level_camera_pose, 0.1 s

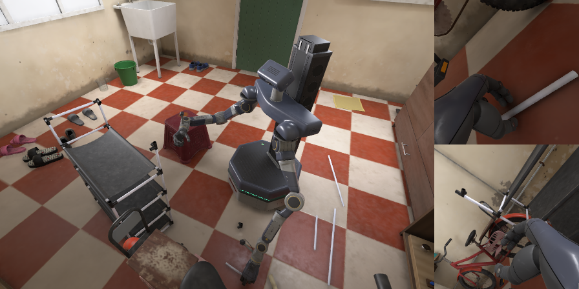R -187 866 981, 57 -8 -82, -82 5 -58, 34, tips 15 22 125, 24 71 126, 7 71 125, -10 40 66, -22 39 59. L 178 1372 402, -1 100 -3, 54 3 84, 28, tips 15 -25 125, 24 -68 126, 7 -68 125, -10 -40 66, -22 -39 60. Base. Camera 1392, 1 67 74, 100 -1 0
R453716495557492418418505442034t500500500i500500500m500500500r500500500l500500500 L545843351499600497554503584028t500500500i500500500m500500500r500500500l500500500 B500500500

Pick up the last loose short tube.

R453717495557492418418505442034t501500500 L545844351498600497554503584028l500501499
